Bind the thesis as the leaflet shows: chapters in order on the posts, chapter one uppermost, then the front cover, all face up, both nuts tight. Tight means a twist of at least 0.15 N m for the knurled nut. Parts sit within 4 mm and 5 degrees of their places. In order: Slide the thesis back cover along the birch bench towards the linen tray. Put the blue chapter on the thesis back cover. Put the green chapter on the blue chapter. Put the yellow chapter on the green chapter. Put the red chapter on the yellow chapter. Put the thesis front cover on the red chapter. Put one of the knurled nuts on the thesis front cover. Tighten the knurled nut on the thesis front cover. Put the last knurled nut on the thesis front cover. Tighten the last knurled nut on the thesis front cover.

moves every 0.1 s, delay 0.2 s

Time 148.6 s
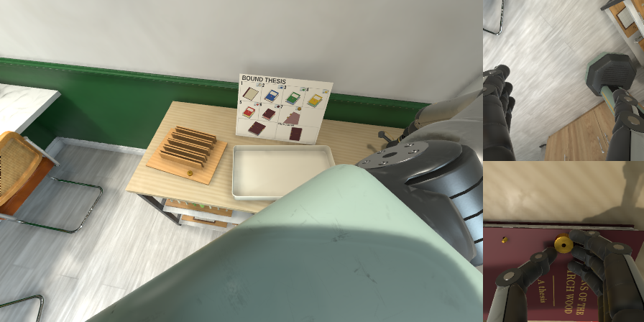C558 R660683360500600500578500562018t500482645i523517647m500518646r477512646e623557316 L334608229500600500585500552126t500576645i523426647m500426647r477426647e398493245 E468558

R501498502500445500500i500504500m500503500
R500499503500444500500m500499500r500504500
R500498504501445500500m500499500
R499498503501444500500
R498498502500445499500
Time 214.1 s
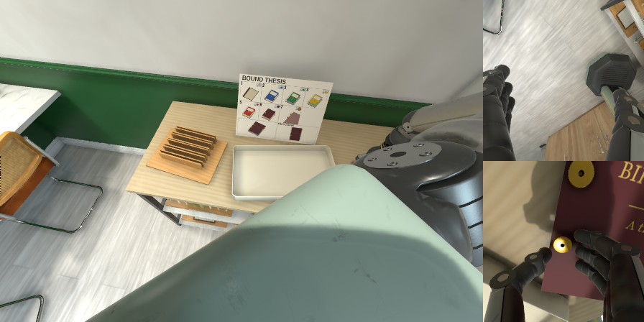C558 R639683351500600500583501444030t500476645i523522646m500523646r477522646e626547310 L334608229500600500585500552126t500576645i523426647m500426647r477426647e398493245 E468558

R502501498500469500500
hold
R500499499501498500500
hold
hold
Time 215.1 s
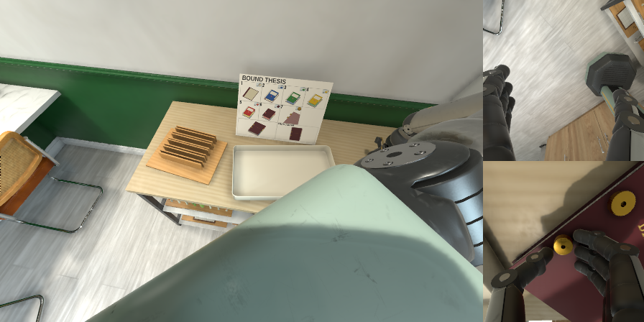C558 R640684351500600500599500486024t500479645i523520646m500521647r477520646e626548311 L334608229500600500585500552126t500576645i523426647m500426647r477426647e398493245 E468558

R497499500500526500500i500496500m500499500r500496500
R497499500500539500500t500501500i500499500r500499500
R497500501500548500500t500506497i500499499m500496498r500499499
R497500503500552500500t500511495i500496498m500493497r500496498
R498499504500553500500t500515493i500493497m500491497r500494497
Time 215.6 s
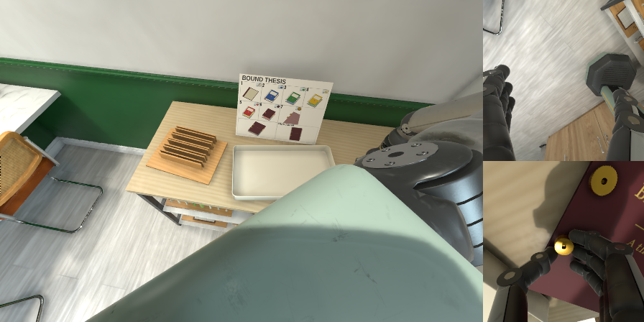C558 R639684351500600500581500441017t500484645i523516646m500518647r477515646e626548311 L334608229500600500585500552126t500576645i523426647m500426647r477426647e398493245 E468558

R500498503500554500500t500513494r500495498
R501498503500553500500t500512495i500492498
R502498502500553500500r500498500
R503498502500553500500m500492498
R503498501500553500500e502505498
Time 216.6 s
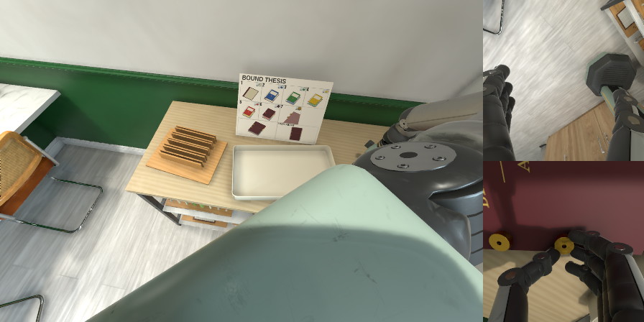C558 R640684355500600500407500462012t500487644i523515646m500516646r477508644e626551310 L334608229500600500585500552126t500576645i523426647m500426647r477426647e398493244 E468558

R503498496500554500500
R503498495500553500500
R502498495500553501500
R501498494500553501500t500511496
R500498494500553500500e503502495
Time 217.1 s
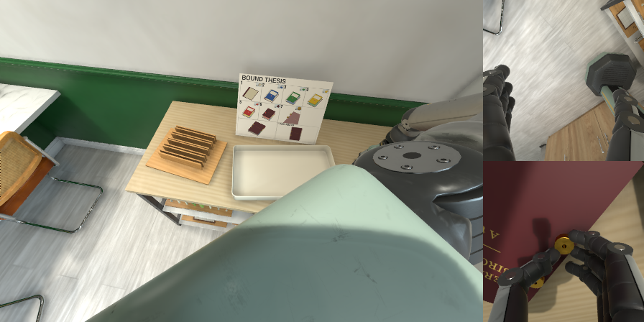C558 R642684355500600500414500551012t500487644i523515646m500516646r477508644e626551310 L334608229500600500585500552126t500576645i523426647m500426647r477426647e398493244 E468558

R498498495500554500500e504503494
R497498495500553501500t500510496m500493498r500501500
R497498495500553501500t500509496m500494498
R496498496500553501500i500494498r500502501
R495498497500553501500t500508497m500495498
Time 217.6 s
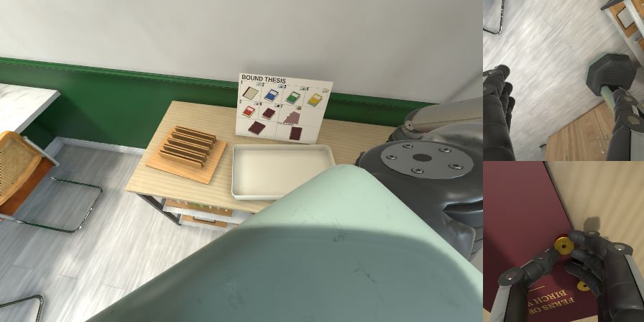C558 R643684353500600500498500600012t500486644i523515646m500516646r477508644e627551307 L334607229500600500585500552126t500576645i523426647m500426647r477426647e398493245 E468558

R495498498500553501500
R495498498500550500500t500508497e503503494 Le499500500
R496498500501531500500i500495498r500501500
R497498501t500507497
Rm500496499
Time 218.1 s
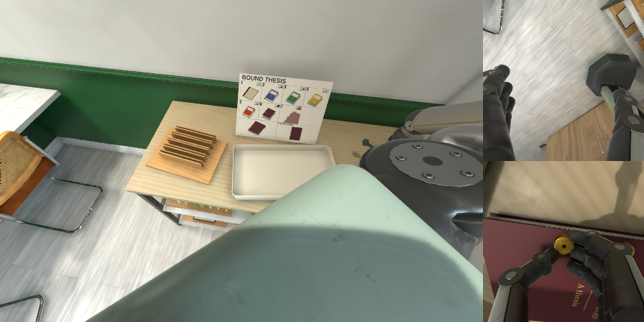C558 R642684351500600500580500560012t500486645i523515646m500516646r477510645e629552305 L334608229500600500585500552126t500576645i523426647m500426647r477426647e398493245 E468558

R498498502500500501500
Rm500495498
Rt500508497
R498498502501499500500t500506498i500496499m500496499
R499497502501498500500t500502499i500499500m500499500
R499497502501497500500t500499500i500501500m500501500
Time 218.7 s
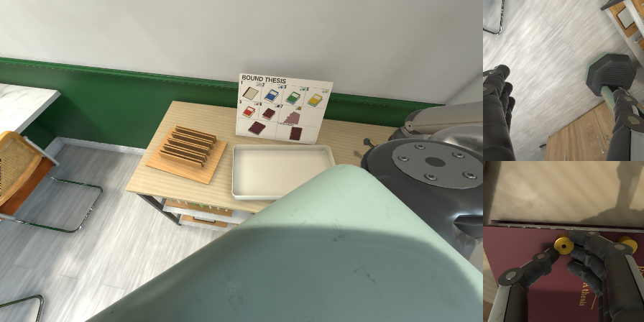C558 R641684350500600499583500556013t500486645i523515646m500516646r477511645e629553305 L334608229500600500585500552126t500576645i523426647m500426647r477426647e398493245 E468558

R499496502501496500500r500501500
R499495502501493500500i500501500m500501500r500502500
R500495502501484500500t500500499i500502500m500501500r500502500
R501496502501473500500t500499499i500504500m500503500r500504500
R502497503500461500500t500493499i500507500m500506500r500508501
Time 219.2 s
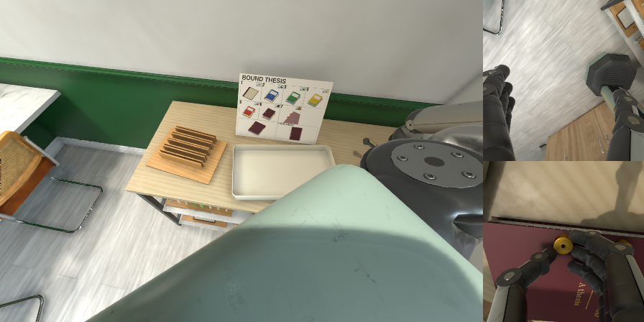C558 R642683351500600500574500567018t500482645i523517646m500518647r477512645e629552304 L334608229500600500585500552126t500576645i523426647m500426647r477426647e398493245 E468558

R502498503500451500500t500492499i500505500m500505500r500508501
R501499503500448500500t500494500i500502500m500502500r500506501
R500499502500447500500t500498500r500504501
R499499502501447500500
R498498503501447500500
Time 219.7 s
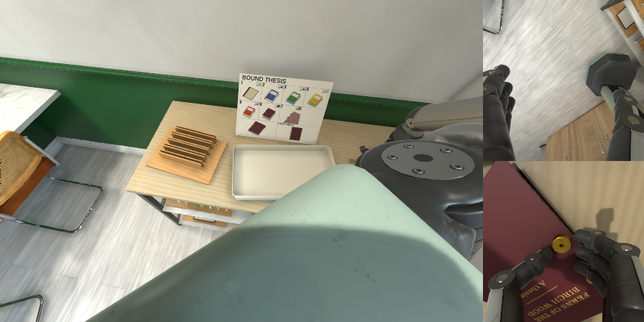C558 R642682353500600500494500600030t500476644i523522646m500523647r477521646e628551307 L334608229500600500585500552126t500576645i523426647m500426647r477426647e398493245 E468558

R497498502500447500500
R497499501500447500500
R497500501501447500500e500502502
R496499501501447500500
R495499500501447499500
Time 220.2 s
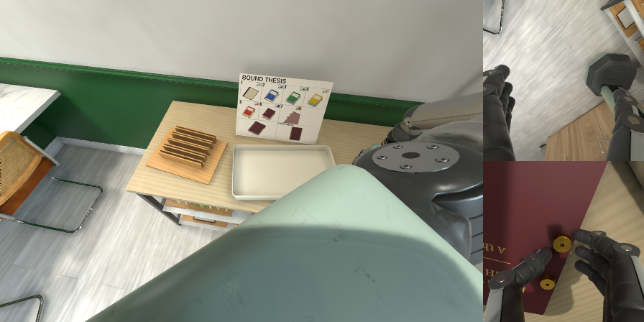C558 R641682355500600500412500548030t500476644i523522646m500523647r477522646e627550309 L334608229500600500585500552126t500576645i523426647m500426647r477426647e398493245 E468558

R496499497500446499500
R496499498500447500500
R496499498500447500500
R496499497501447500500
R497499496501448500500
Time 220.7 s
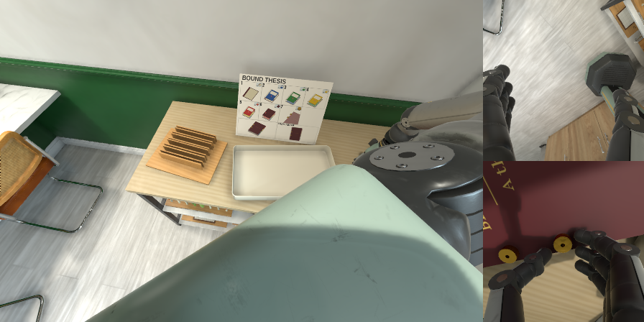C558 R639683355500600500413500450029t500476644i523522646m500523647r477522646e626549310 L334608229500600500585500552126t500576645i523426647m500426647r477426647e398493245 E468558

R498499495500447499500e501499499
R498499495500446499500e501499498
R499499495501447500500
R501499494500447500500
R501499495500446500500
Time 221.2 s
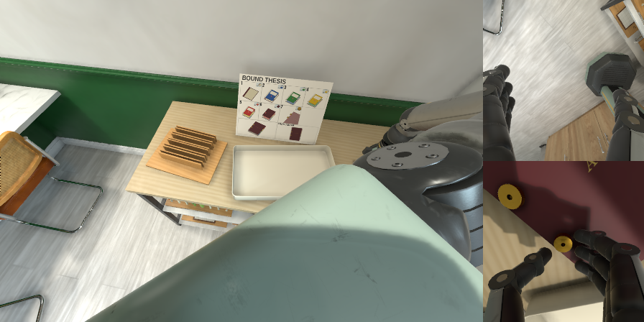C558 R638683353500600500496500400029t500476644i523522646m500523647r477522646e626548310 L334608229500600500585500552126t500576645i523426647m500426647r477426647e398493245 E468558

R501499495500447500500
R502500495501447500500
R503502496501447500500
R503502497500446500500
R503502498500451500500
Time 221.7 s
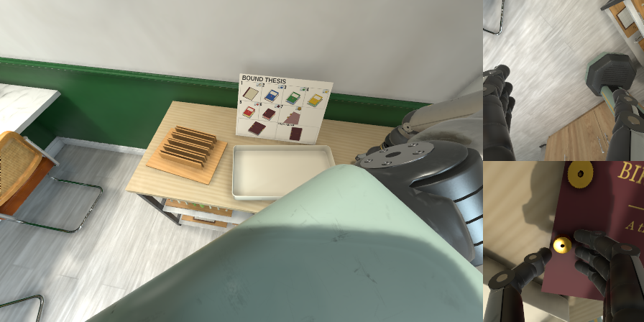C558 R639683351500600500577500436029t500476644i523522646m500523647r477522646e626547310 L334608229500600500585500552126t500576645i523426647m500426647r477426647e398493245 E468558

R502501499500469500500
hold
hold
hold
R499499498501501500500t500502500i500497500m500496500r500497500
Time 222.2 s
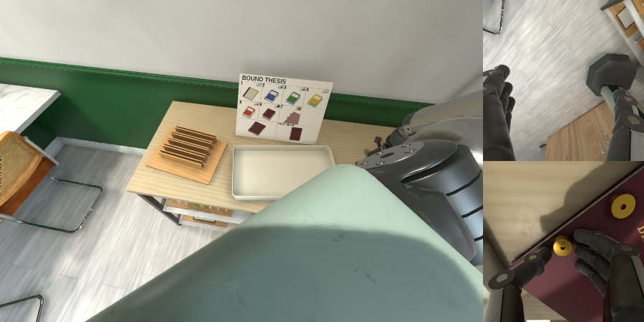C558 R640684351500600500599500489029t500476644i523522646m500523647r477522646e625547312 L334608229500600500585500552126t500576645i523426647m500426647r477426647e398493245 E468558

R499499498501502500500t500506500i500496500m500495500r500496500
R499499499500504500500t500509500i500496500m500495500r500496500
R498499499500507500500t500504500i500496500m500495500r500496500
R497499500500515500500t500504500i500496500m500495500r500496500e502502497
R497499500500526500500t500503500i500496500m500500499r500496500
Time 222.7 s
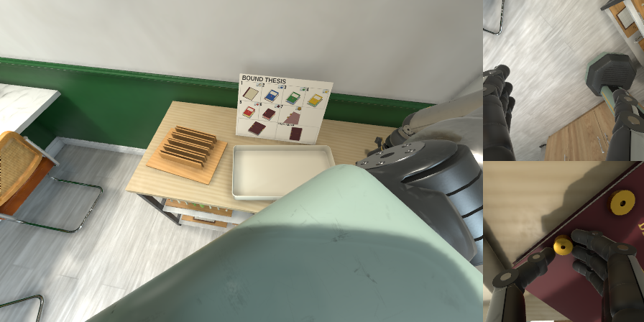C558 R639684351500600500598500482018t500482644i523518646m500518647r477518646e625547312 L334608229500600500585500552126t500576645i523426647m500426647r477426647e398493245 E468558

R497500501500540500500t500504499i500499500m500497499r500499500
R497500502500551500500t500508497i500497499m500493498r500498499
R497500503500557500500t500513495i500495498m500490497r500495498
R498500503500557500500t500513495
R500500504500558500500t500514494i500493497m500489496r500495498
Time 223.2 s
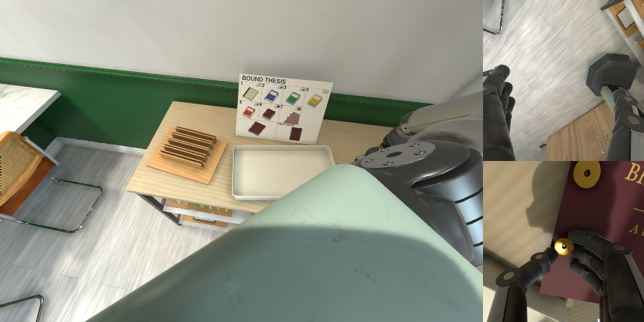C558 R638684352500600500556500417015t500485644i523515646m500517647r477513645e626548311 L334608229500600500585500552126t500576645i523426647m500426647r477426647e398493245 E468558

R501500503500557501500i500492497m500488496
R502500503500558501500
R503500502500557500500t500512495m500489497r500499500
R504499502500558500500
R504499501500557500500e502506498
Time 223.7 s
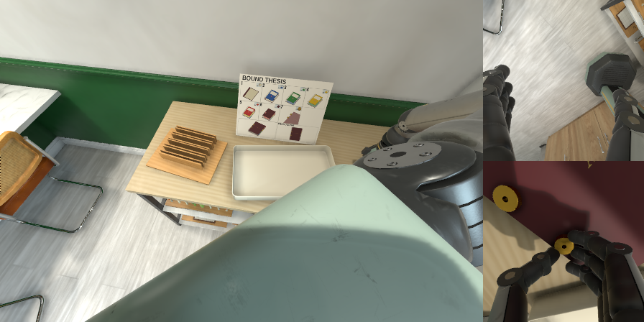C558 R638685354499600500462500407013t500486644i523515646m500516646r477508644e626550311 L334608229500600500585500552126t500576645i523426647m500426647r477426647e398493245 E468558

R504500500500557500500
R505499499500558500500
R505499497499558500500
R504499497499558500500
R503499496500558500500
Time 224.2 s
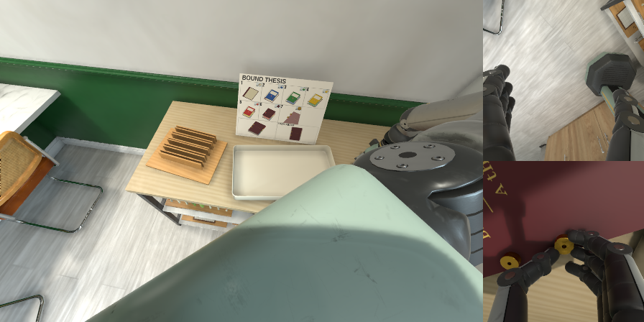C558 R641684355500600500400500502013t500486644i523514646m500516647r477508644e626551311 L334608229500600500585500552126t500576645i523426647m500426647r477426647e398493245 E468558

R502499495500558500500
R501499494500557500500
R500499494500557500500
R499499494500558500500
R498499495500558501500e503503494 Le499500500
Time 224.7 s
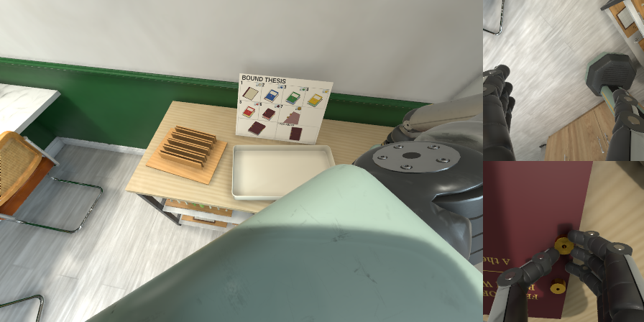C558 R642684354500600500446500584013t500486644i523514646m500516647r477508644e626551310 L334608229500600500585500552126t500576645i523426647m500426647r477426647e398493245 E468558

R497498495500557501500
R496498496500557501500
R496498497500557500500
R495498498500553500500
R496498499500533501500
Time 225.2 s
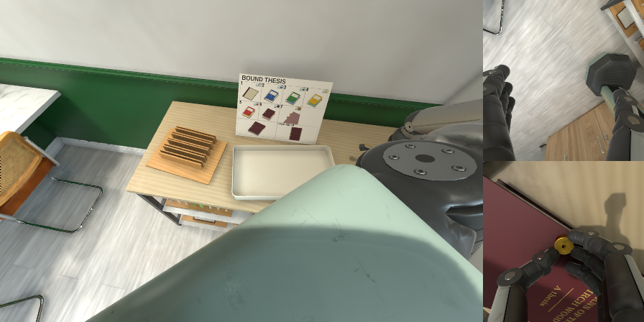C558 R642684351500600500551500586013t500486644i523514646m500516647r477508644e628552307 L334608229500600500585500552126t500576645i523426647m500426647r477426647e398493245 E468558

R498498500500511501500
hold
R499498501501500500500
hold
hold
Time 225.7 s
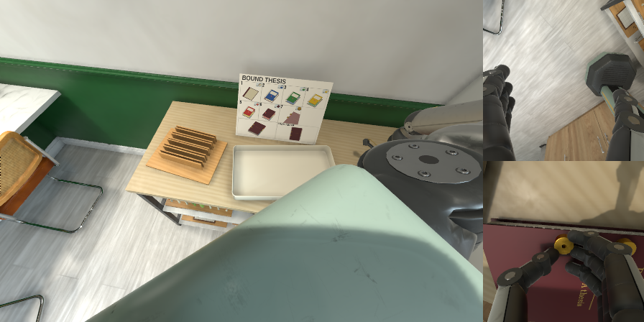C558 R641684351500600500581500559013t500486644i523514646m500516647r477508644e628552306 L334608229500600500585500552126t500576645i523426647m500426647r477426647e398493245 E468558

R499497502500498500500t500509496i500495498m500493497
R499497502500497500500t500503499i500498499m500498499
R498496503501496500500t500499500i500501500m500501500
R498495503501493501500r500501500
R499495504501484501500t500500499i500501500r500502500
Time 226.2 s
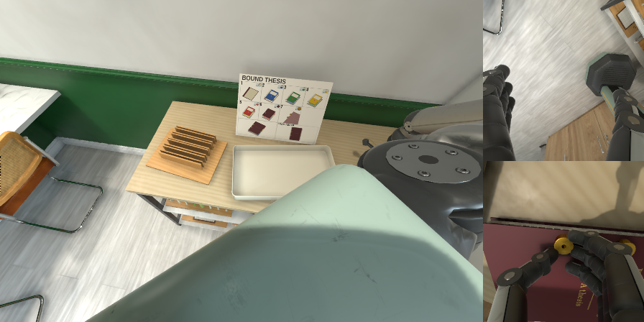C558 R641684351500600499580500560015t500484645i523515646m500517647r477508644e628552306 L334608229500600500585500552126t500576645i523426647m500426647r477426647e398493245 E468558

R500496503501473500500t500500499i500501500m500500499
R500497503501459500500t500499499i500503500m500502500r500504500
R500497502500448500500t500495500i500506500m500506500r500509501
R500498502500443500500t500493500m500505500r500510502e500500503
R500499501501443500500m500503500r500509502
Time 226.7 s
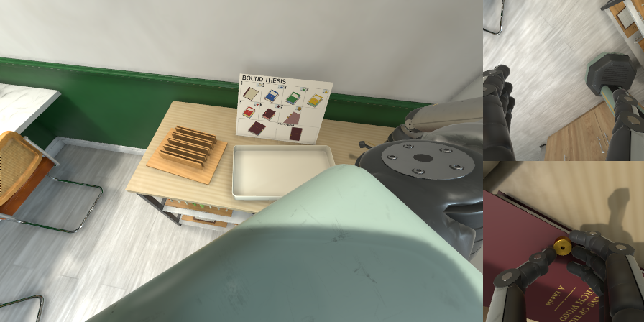C558 R641683353500600500539500592020t500482644i523517646m500519647r477511644e628551306 L334608229500600500585500552126t500576645i523426647m500426647r477426647e398493245 E468558

R499499501501443500500t500497501i500502501
R499499500500443499500r500503501
R498499501500443499500
R498499501501442500500
R497499500501442500500
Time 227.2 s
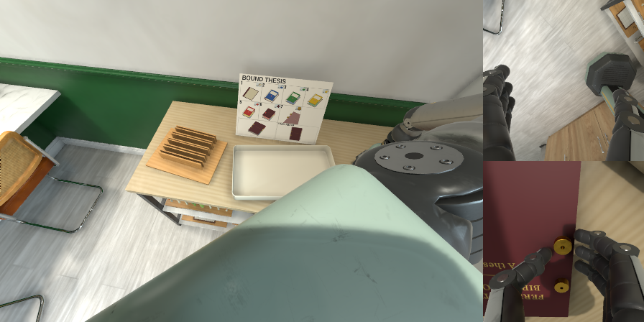C558 R641682354500600500437500578030t500475645i523522647m500523647r477521646e627550308 L334608229500600500585500552126t500576645i523426647m500426647r477426647e398493245 E468558

R497499499500443500500r500501500
R497499498500443500500
R497499498501443500500e500500501
R497499498501443500500
R498499498501442499500
